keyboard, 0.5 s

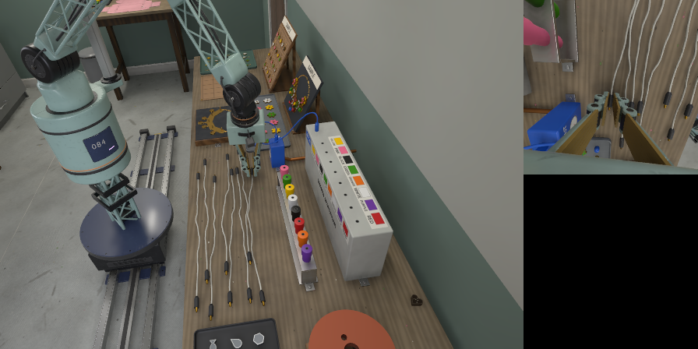R -90 819 954, 0 99 12, -100 0 -4, 11. Camera 844, -4 66 75, 100 7 0

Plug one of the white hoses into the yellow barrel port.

> r33 s2 i2 e6 j1 x6
